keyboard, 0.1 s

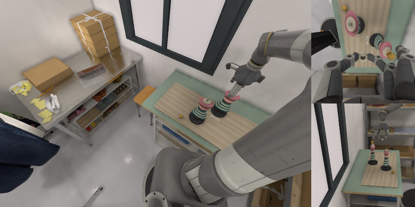R 431 520 426, 0 100 0, 64 0 77, 20, tips 0 -23 175, 30 99 175, 0 20 177, -30 95 176. Base. Camera 869, 0 83 56, 100 0 0

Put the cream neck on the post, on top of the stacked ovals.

> a23 f8 w4 x14
